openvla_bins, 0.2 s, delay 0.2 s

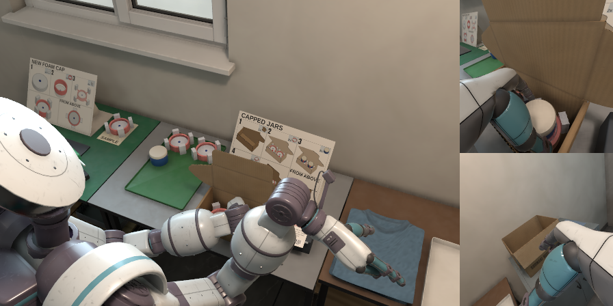R 346 231 982, 81 28 52, 23 66 -72, 83, tips 21 -14 152, 22 125 154, 8 54 93. L 70 249 1630, 36 53 76, 50 58 -64, 62, tips 22 -2 154, 21 -114 155, 9 -55 85. Base. Camera 1376, -2 -73 -68

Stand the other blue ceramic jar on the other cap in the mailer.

128 128 128 128 128 128 179 128 128 128 128 128 128 128 128 128 127 118 119 128 128 128 133 127 128 128 128 128 128 128 128 129 128 128 128
